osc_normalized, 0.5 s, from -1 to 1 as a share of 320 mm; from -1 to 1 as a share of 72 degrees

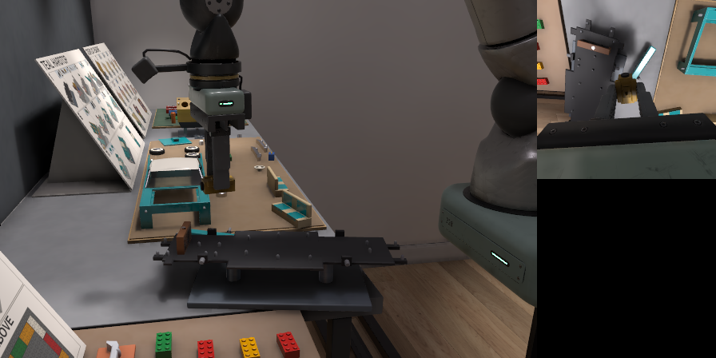R 538 49 129, 0 -1 -100, 16 -99 1, 29. Base. Camera 581 687 323, -17 -94 -30, -98 17 0

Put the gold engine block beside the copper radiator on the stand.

[0.049, 0.175, -0.102, 0.000, -0.001, -0.258, 1.00, 0.000, 0.000, 0.000]
